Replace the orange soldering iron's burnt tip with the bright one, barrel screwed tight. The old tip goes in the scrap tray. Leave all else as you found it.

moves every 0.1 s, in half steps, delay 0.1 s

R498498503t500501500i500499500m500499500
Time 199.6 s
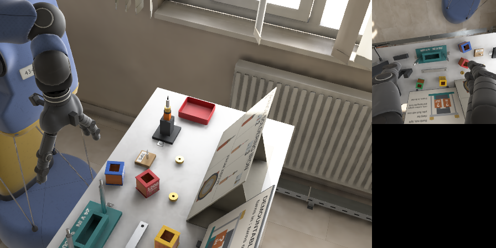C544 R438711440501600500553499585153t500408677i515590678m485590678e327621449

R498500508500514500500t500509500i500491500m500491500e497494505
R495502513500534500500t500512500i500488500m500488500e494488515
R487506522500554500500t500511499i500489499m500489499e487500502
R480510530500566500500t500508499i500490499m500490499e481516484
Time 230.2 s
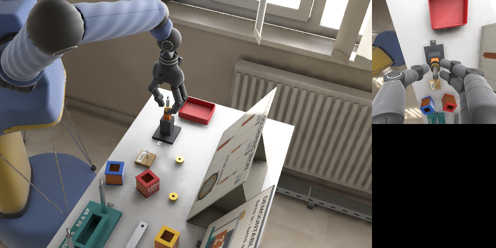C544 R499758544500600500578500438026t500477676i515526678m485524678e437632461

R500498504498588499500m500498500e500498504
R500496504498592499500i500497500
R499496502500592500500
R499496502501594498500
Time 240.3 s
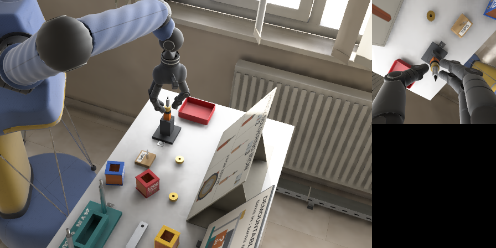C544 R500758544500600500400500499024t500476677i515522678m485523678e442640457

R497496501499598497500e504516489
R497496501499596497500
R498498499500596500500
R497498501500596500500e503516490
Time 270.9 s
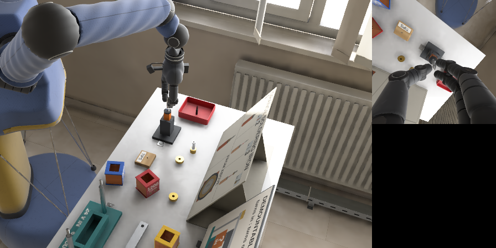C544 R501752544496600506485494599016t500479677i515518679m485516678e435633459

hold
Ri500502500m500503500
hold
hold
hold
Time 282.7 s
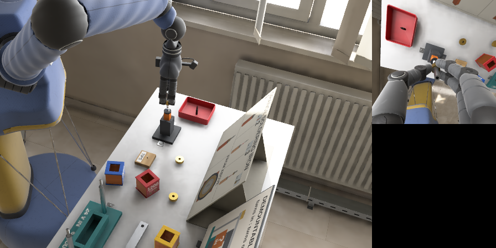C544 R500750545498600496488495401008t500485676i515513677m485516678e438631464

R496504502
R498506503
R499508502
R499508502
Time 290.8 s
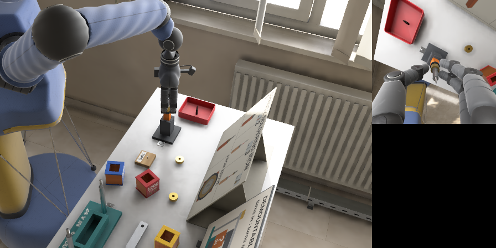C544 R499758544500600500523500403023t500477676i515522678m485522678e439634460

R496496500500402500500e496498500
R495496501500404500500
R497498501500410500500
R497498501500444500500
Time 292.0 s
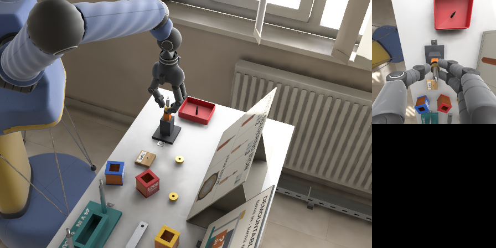C544 R499758544500600500589500455013t500482677i515516678m485518678e437632462

R498498503500508500500t500499500i500494500m500496500
R499496502500510500500t500503498i500497498m500498499
R499498502500514500500t500510496i500493497m500494498
R498498503500524500500t500517493i500490495m500490496
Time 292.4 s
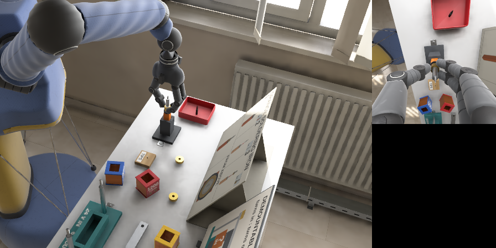C544 R499758544500600500585500448010t500483676i515514678m485516678e437632461

R498496503498542499500i500489495m500490496e507512492
R499496502498562499500t500515494i500488495m500489496e513522486
R501496503500580500500e517530480
R501496503500590500500
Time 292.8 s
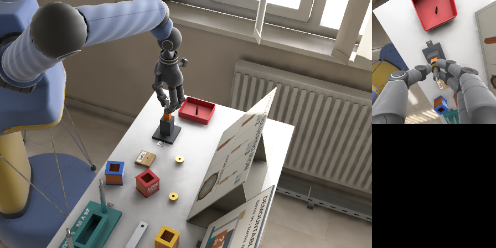C544 R499758545500600500547500412008t500485676i515514678m485516677e439635460

R501498503498596499500e512518488
R501496503499596497500
R502496501499596497500
R502496501500596500500e507512492
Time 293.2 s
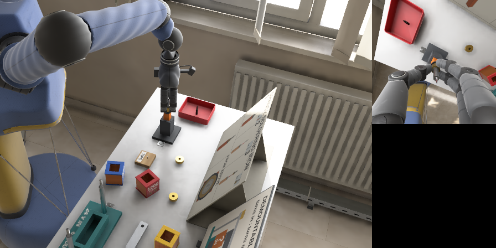C544 R500758544500600500486500401008t500485676i515514678m485516677e440638458

R502496501500598500500
R503498499498598499500e507516488
R501496498498596499500
R500496500498596499500
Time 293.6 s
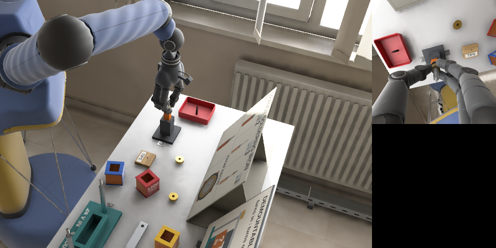C544 R500758544500600500418500443008t500485676i515514678m485516678e442640457

R498496499499596497500e505516487
R498496499499596497500
R498498496500596500500
R497498498500596500500e503516490
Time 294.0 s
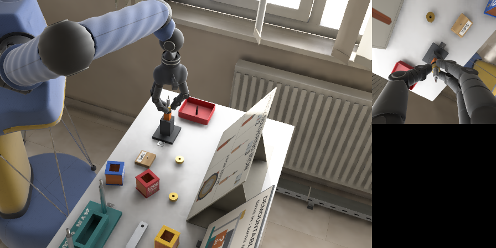C544 R500758543500600500401500511008t500485676i515514678m485516677e442642455

R496496500498596499500
R496496500498598499500e504516489
R496496500498598499500
R496498500500596500500
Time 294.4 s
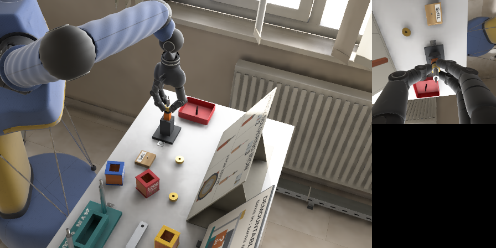C544 R500758543500600500427500569008t500485676i515514678m485516677e443644454

R496496500501596498500e502514489
R495496501498596499500m500488495
R495496501498596499500e505514491
R495496501498594499500
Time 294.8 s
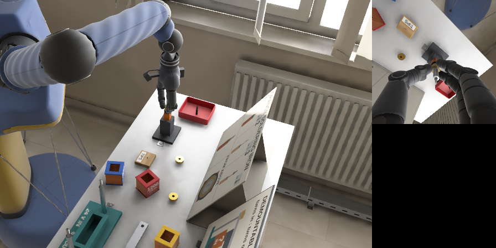C544 R499758543500600500491500600008t500485676i515514678m485516677e444645453

R495498501500594500500
R495496504500592500500e503514490
R495496504498592499500
R495498504498594499500
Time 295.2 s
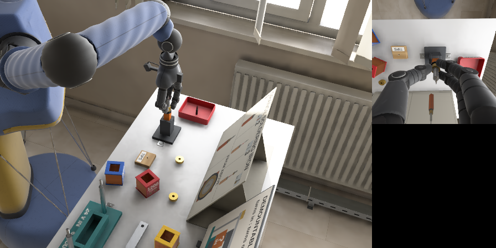C544 R499758543500600500557500582008t500485676i515514678m485516677e444647452

R497496505499592497500e503512490
R497496505501592498500
R498496503500594500500
R497496505500592500500e505510496
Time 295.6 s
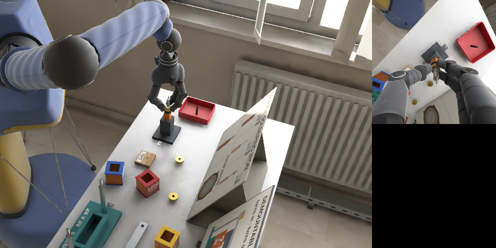C544 R498758543500600500597500526008t500485676i515514678m485516677e445648452

R497496505498564499500
R499498502500528500500
hold
hold
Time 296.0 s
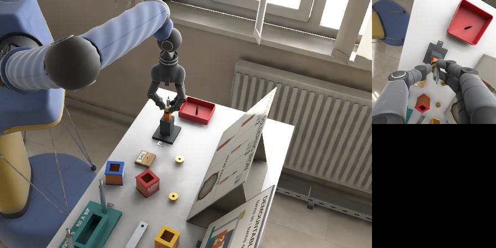C544 R498758544500600500600500496008t500485676i515514678m485516677e445649452

hold
hold
R499496502498498499500t500510496i500492497m500492497
R499496502498494499500t500502499i500498499m500498499e494490503
R499496502500490500500t500499500i500501500m500501500e487482506
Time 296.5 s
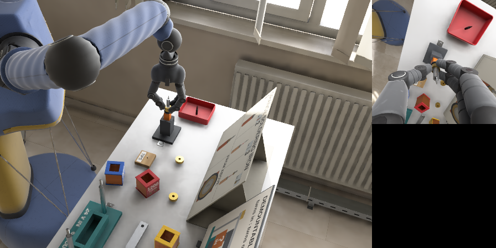C544 R499758544500600500600500499009t500484676i515514678m485516677e445647453

R499496502500480500500t500498500i500503500m500503500e487484502
R499496502500452500500t500497500i500503500m500504500
R498498499500426500500t500495500i500506500m500505500
R498498499500412500500t500495500m500506500
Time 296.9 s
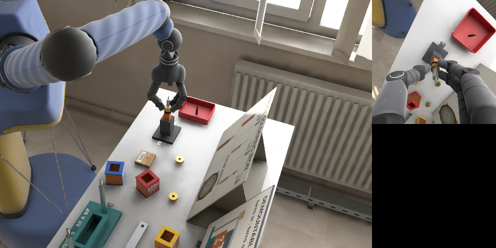C544 R499758543500600500592500540019t500479677i515519678m485521677e443644454

R498496499500406500500i500504500m500502500
R498496499502404501500e496502495
R498498499502402501500
R500498500500402500500
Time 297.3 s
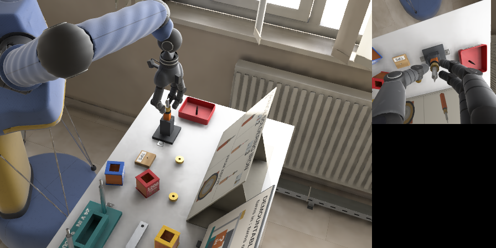C544 R499758543500600500542500591024t500476677i515522678m485522677e442642454

R499496502500404500500m500500501e499498502
R501496503500404500500
R502498501500406500500
R499498502500408500500e502506497
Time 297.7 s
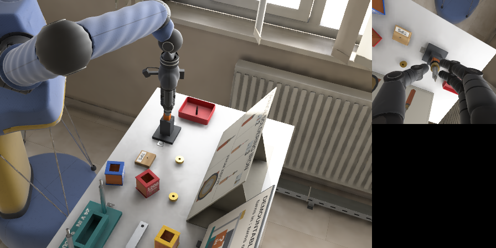C544 R499758543500600500480500598024t500476677i515522678m485523678e441640456

R499496502500406500500e506516490
R500498500500404500500
R501498503500404500500e502500501
R499496506500404500500
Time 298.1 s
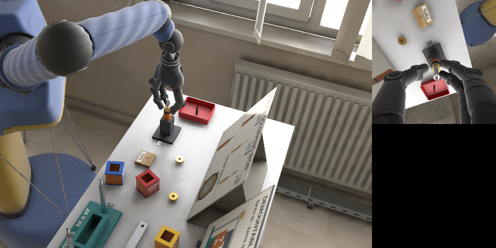C544 R500758543500600500421500561024t500476677i515522678m485522678e441641455

R500496504500404500500
R498496503500404500500e498498503
R498498503500404500500
R498498503500404500500
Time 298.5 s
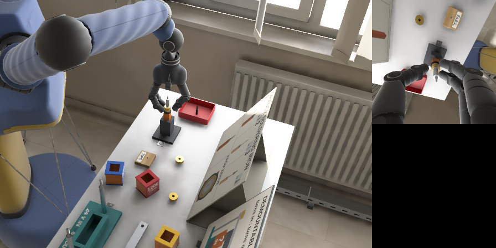C544 R500758543500600500401500484024t500476677i515522678m485522678e441639457

R498496503500404500500e498496503
R497498505500404500500
R497498505500402500500
R496498502500402500500e496496502
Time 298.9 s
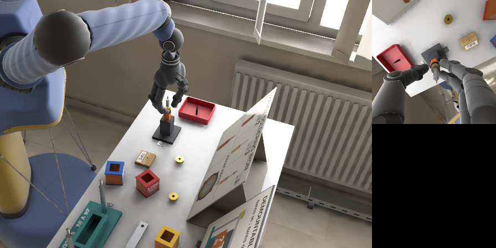C544 R500758544500600500438500422024t500476677i515522678m485522678e440636459

R496496502500404500500
R496496502502404501500
R495496504501404503500e497496501
R495498504500404500500
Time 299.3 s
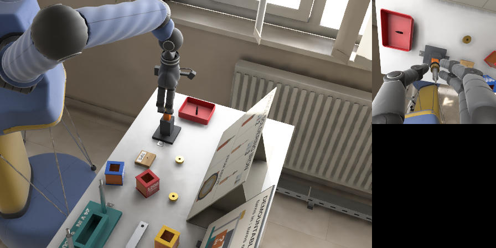C544 R500758544500600500505500400024t500476677i515522678m485522678e439634460

R496498502500404500500
R495496501500404500500e496496500
R495496501500404500500
R496498500500404500500
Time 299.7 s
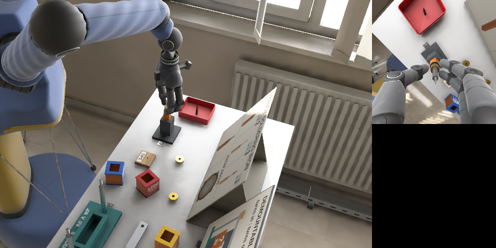C544 R499758544500600500564500423024t500476677i515522678m485522678e437632462

R496498500500410500500e496498500
R497498501499444502500
R497498501499480502500
hold
